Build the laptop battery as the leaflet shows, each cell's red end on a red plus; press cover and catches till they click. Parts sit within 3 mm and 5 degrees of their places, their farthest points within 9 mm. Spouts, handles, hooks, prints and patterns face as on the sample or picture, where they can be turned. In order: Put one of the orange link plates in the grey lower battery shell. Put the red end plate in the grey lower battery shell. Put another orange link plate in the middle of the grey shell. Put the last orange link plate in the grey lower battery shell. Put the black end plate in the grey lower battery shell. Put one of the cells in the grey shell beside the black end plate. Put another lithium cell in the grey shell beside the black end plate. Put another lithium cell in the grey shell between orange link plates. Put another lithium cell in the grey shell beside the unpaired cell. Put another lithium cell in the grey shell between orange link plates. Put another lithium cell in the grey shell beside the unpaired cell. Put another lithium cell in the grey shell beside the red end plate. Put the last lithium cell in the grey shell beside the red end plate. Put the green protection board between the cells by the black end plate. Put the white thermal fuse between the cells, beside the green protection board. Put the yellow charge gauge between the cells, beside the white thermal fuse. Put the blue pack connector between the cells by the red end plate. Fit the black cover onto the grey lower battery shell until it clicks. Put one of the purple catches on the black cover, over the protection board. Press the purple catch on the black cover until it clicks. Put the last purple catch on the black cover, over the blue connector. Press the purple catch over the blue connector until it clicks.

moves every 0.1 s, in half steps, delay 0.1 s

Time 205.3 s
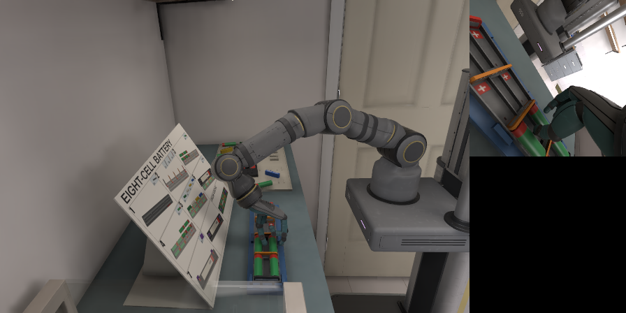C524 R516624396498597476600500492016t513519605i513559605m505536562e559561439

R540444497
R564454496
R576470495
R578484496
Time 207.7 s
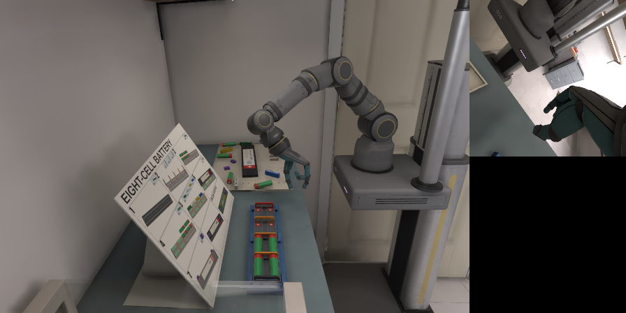C524 R540613445498597475600500492016t513519605i513559605m505536562e577542493

B503494500
B515500500
B530501500
B542501500
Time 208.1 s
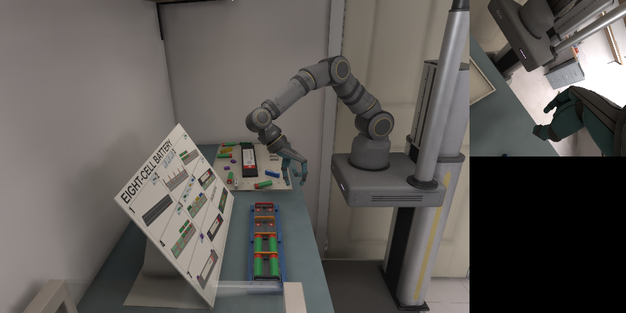C524 R537613448497597476600501492016t513519605i513559605m505536562e575542498

B544500500
B536500500
B521500500
hold
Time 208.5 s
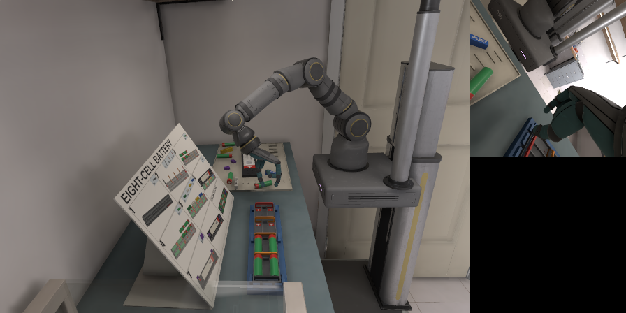C524 R519614449498597476600500492016t513519605i513559605m505536562e558542499

hold
hold
hold
hold
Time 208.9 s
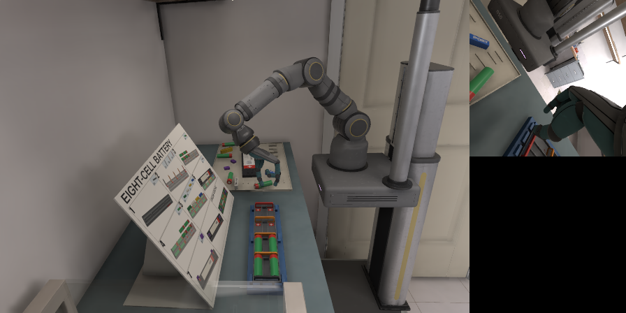C524 R519613449498597476600500492016t513519605i513559605m505536562e556542499

hold
hold
R499496514503508500500
R498494526507516498500
R497494533511528498500
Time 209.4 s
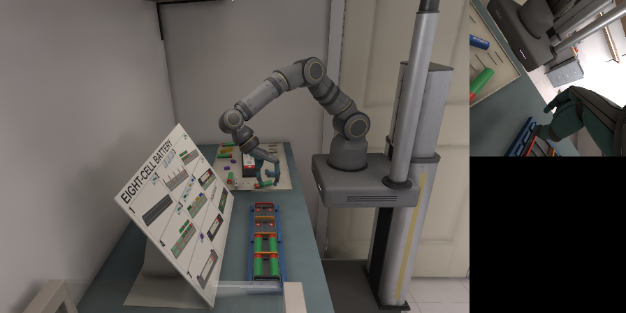C524 R519613450497597477600500490016t513519605i513559605m505536562e556542499

R499496534515534496500
R497496533518540496500
R497496533516542495500
R497496533516542495500
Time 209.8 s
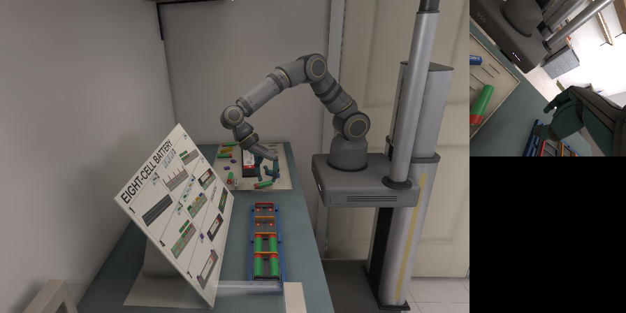C524 R518613456496599486596500471016t513519605i513559605m505536562e559539501

R497496533516542492500
R497498533516542492500
R495498534516542489500
R496498532516542489500
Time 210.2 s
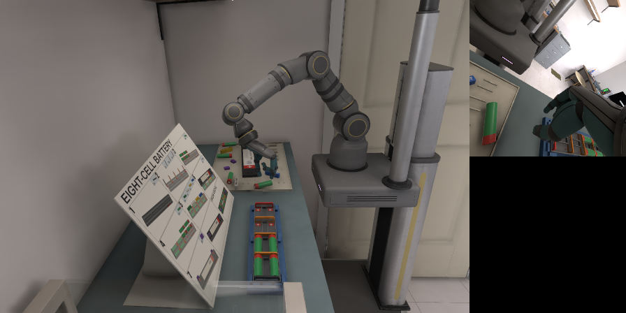C524 R518612461497600496586500449016t513519605i513559605m505536562e561537503

R495498534514542488500
R496500532514542488500
R495500534512542487500
R495502534512542487500
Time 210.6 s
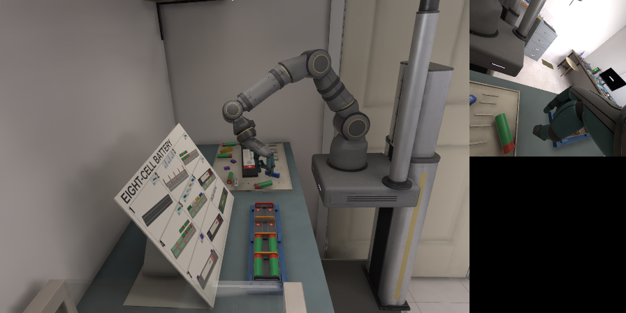C524 R517612467504600504571500430016t513519605i513559605m505536562e563536504

R495504534511542486500
R495506534511542486500
R495510534509540484500
R496518532508538486500
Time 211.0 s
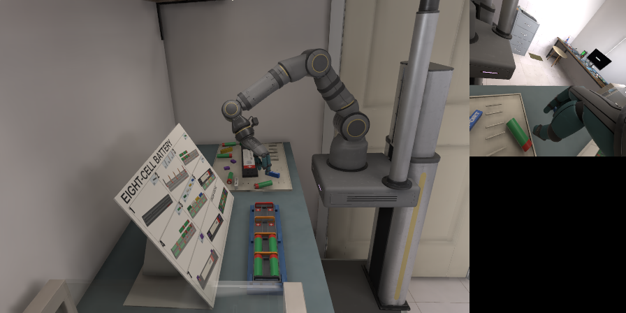C524 R517613472514599509552500415016t513519605i513559605m505536562e563535506

R497526528505534486500
R497534520504524491500
R499536512
R499530504
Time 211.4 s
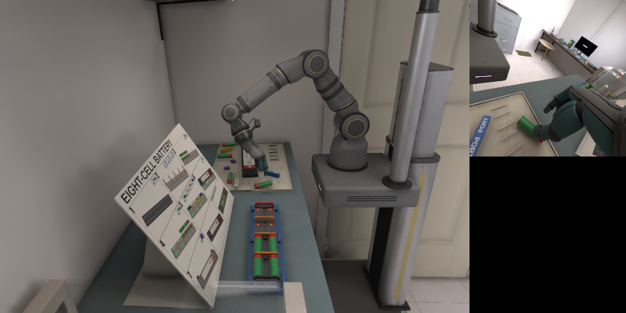C524 R517617476522597509536500407016t513519605i513559605m505536562e562536508

R499522502
R499514502
R499510502
hold
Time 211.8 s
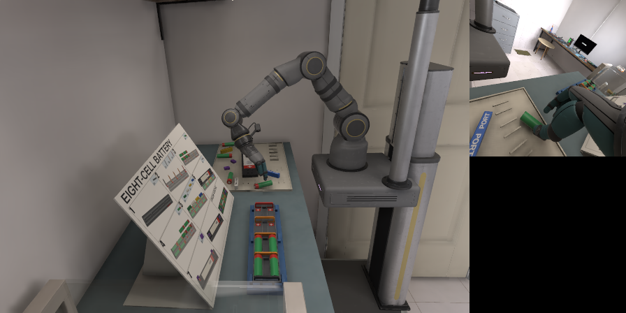C524 R516621477522597509535500406016t513519605i513559605m505536562e561537508

hold
hold
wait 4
R502508501
R502514501
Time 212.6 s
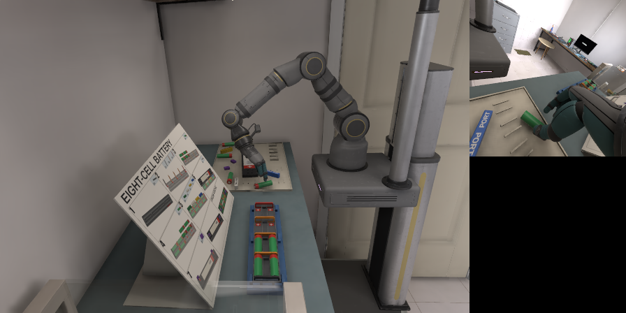C524 R516622477522597509535500406016t513519605i513559605m505536562e560538508

R500522500
R500526500
R500528500
R500526500
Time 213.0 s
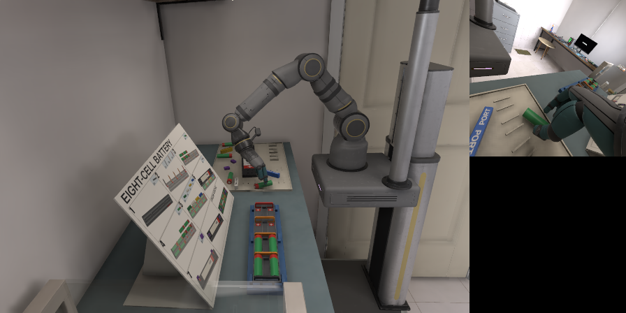C524 R517625476522597509535500406016t513519605i513559605m505536562e559539508

R499520502
R499514502500502500500
hold
hold
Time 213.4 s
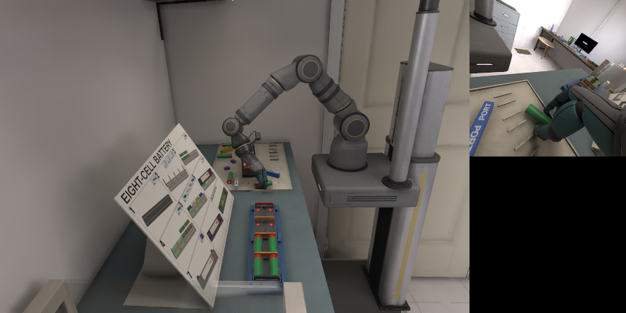C524 R517629476523597509535500406016t513519605i513559605m505536562e557540508

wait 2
Rt500506500i500495500
R499502502
Rt500506500i500494500
Rt500506500i500494500
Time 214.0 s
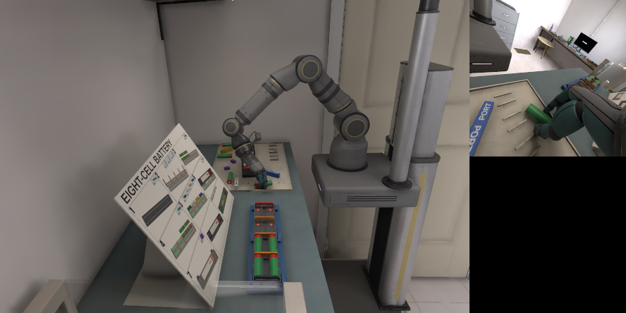C524 R517629476523597509535500406011t513523605i513556606m505536562e557540508

R502500501t500505500i500494500
Ri500497500
Rt500506498i501494498
R500500500t501512496i502490496m500500498
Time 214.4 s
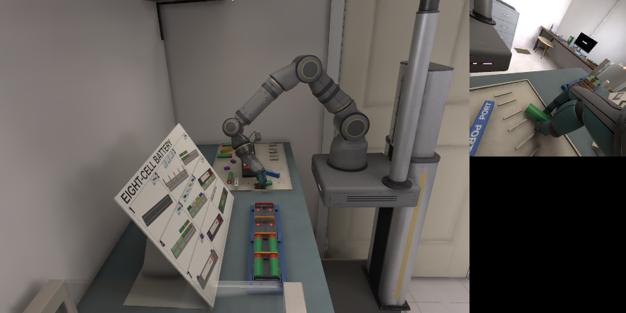C524 R517629477522597509535500406007t513525606i513553606m505536562e557540508

R500492500t501516494i502486494m501500497
R500482500t502515495i502487495
R499466502t501510497i501491497m500500497
R500456503t501506498i501494498m500500497
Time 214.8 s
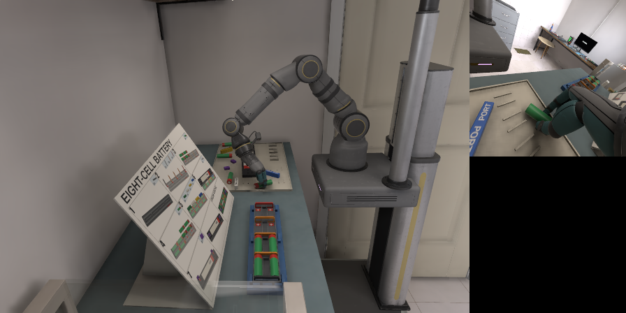C524 R517628476523597509535500406005t513527605i513552605m506536559e558540508

R500452503
R500456500m500500497
R500470500
hold
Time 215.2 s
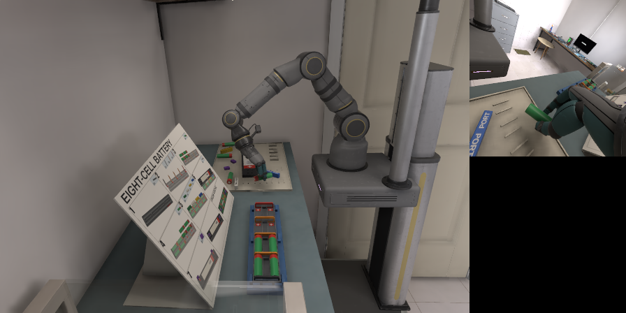C524 R517621476522597509535500406006t513526604i513552605m506536556e561537508

hold
hold
hold
R497490488498504499500
R495482474498510499500
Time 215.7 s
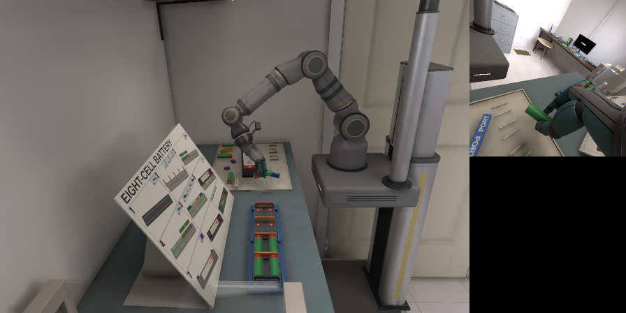C524 R517619476523597509535500406006t513526604i513552605m505536555e561537508

R493476462500524500500
R494474458500534500500
R494476458500542500500
R494480458500546500500
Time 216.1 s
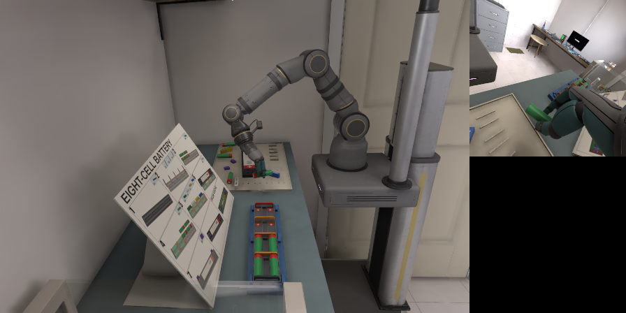C524 R516616471524597506524500403006t513526604i513552605m505536555e563535507

R493484460499548502500
R493488460499548502500
R493490460499546502500
R494490458500546500500
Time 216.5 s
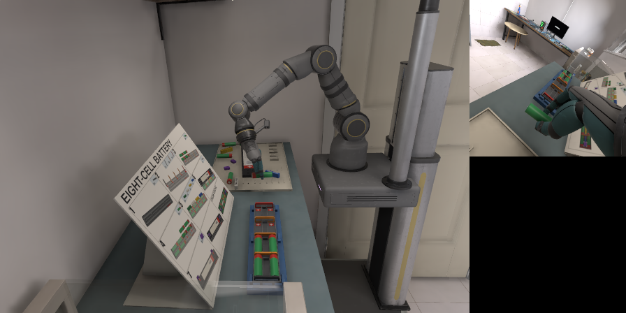C524 R515614464524597500498500400006t513526604i513552605m505536555e568532506

R494492458500546500500
R494492458498548499500
R494494458499548502500
R494496458500548500500
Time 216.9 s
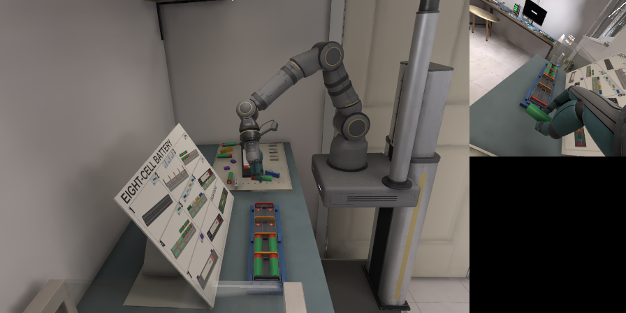C524 R514612456523597493472500404006t513526604i513552605m505536555e573530505

R494496458500546500500
R494496458499546502500
R494496458499546502500
R494498458499548502500
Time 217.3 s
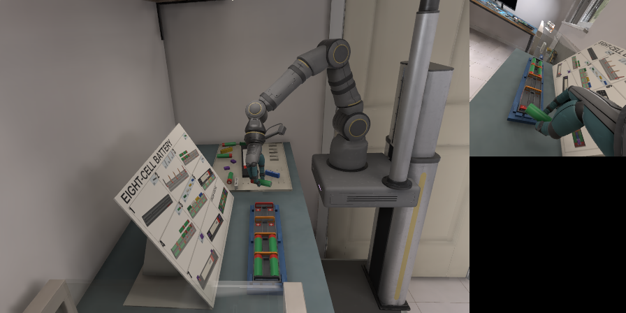C524 R513612449521597488447500415006t513526604i513552605m505536555e578528504

R494498458500548500500
R494500458500548500500
R495498456500546500500
R495498456500546500500
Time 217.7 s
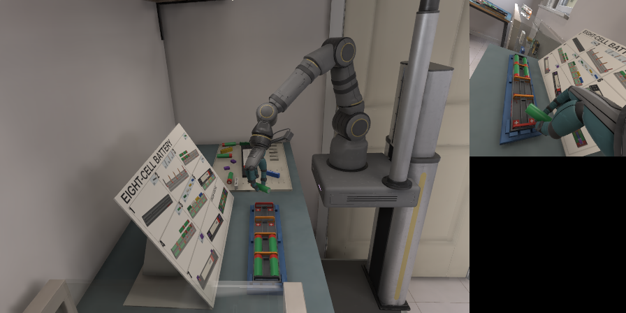C524 R512612441516597483426500432006t513526604i513552605m505536555e581528502

R495498456500548500500
R494498455499548502500
R494498455499548502500
R494498455497548500500i501494499m500501500
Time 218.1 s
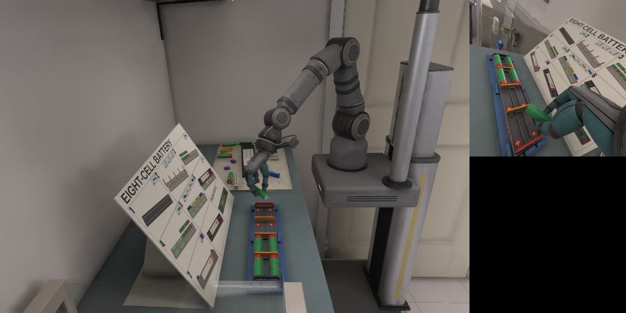C524 R511612434511597480411501454006t513526604i513552605m505536555e583528498

R494498455497548500500
R494498455499548502500
R495500454499548502500t501508498i501492498e528520426
R493500452500546503500t501507499
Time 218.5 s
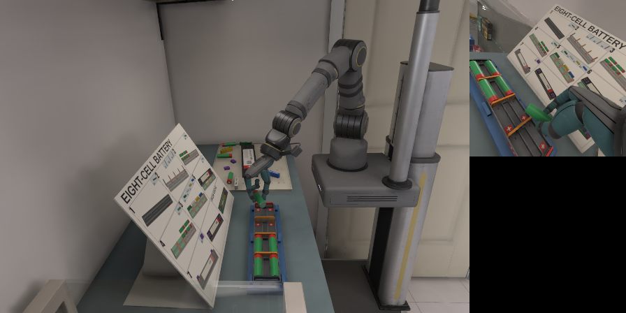C524 R510612426506597477402501479006t513526604i513553606m505537555e585529489

R493504447500542503500i501493498
R492510444500534503500
R495520456499522502500
R496528472t501507498
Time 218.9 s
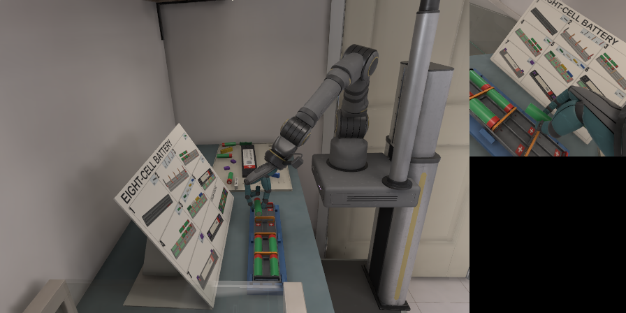C524 R509613418499597477400500504006t513526605i513552606m505537555e589534476

R498528489t501509497i501491497m500500499
R498526496t501507498i501494498
R499522502t501506498
R499518502
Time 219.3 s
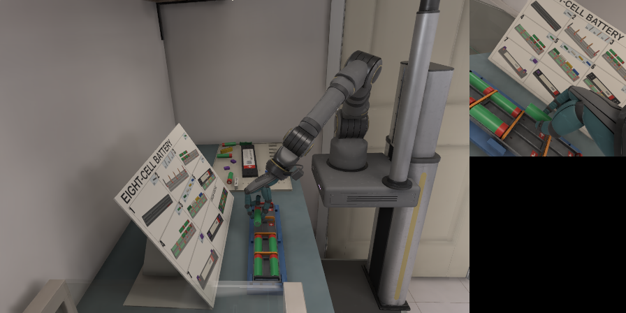C524 R508618414498597476400500508006t513526605i513552605m506537554e589537471

R500512503m500500501
hold
hold
R499500502
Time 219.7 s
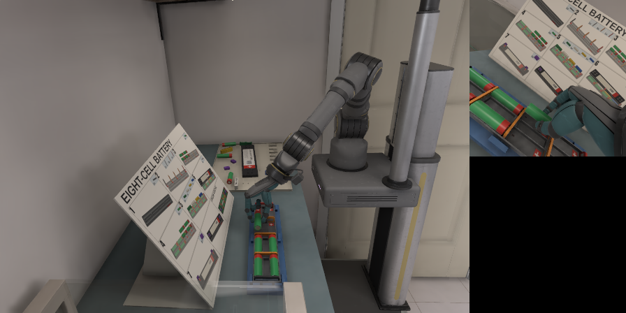C524 R508620414498597476400500508006t513526604i513553605m506537554e589538470

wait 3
R500500503
R500502503500498500500
R500506503
R499510504
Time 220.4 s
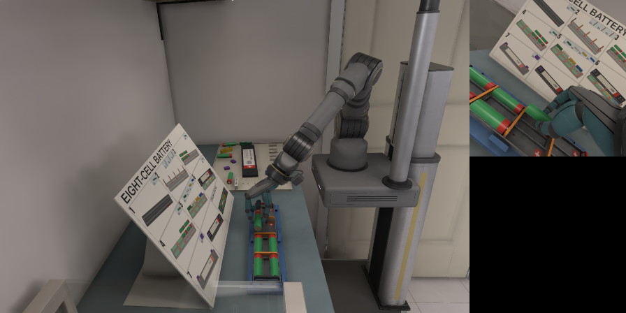C524 R508621414498597476400500508006t513526604i513553605m506537555e589538470

R499512504
R499514502
R499514502
R499512502
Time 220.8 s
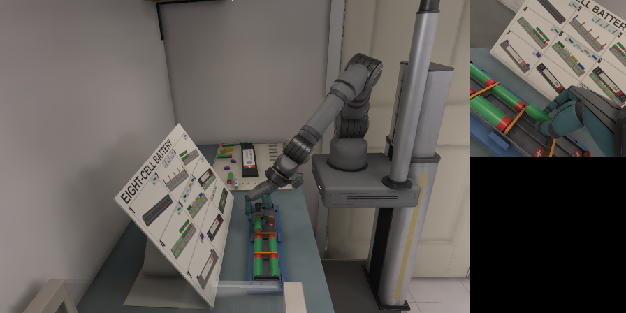C524 R508623414498597476400500507006t513526604i513553605m506537555e589539469

R500508503
hold
hold
R499500502
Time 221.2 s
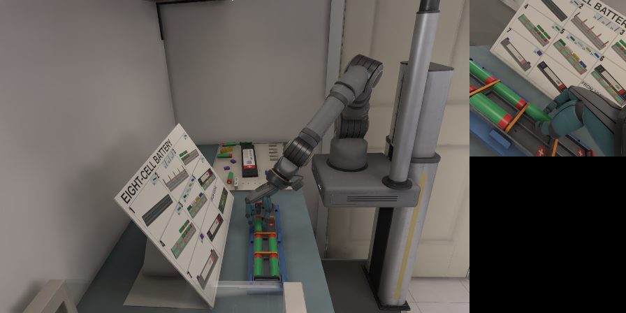C524 R508624414498597476400500507006t513526604i513553605m506537555e589539468

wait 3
R499500502t500505499i500495499
R499502502t500502500i500498500
Rt500499500i500501500
Rt500499500i500501500
Rt500498500i500502500
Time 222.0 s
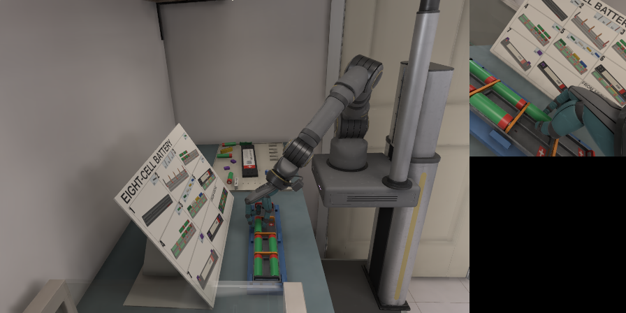C524 R508625414498597476400499507007t513525605i513553606m506537555e589540468

Rt500498500i500503500
Rt500495500i500506500m500500501
Ri500506500m500499503
Ri500503500m500500505
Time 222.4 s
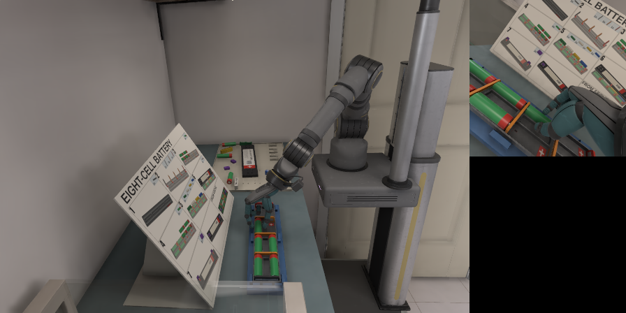C524 R508625414498597476400500507011t513523605i513556606m506537555e589540468

Rm500500505
Rm500500504
Rm500500503
R500488503
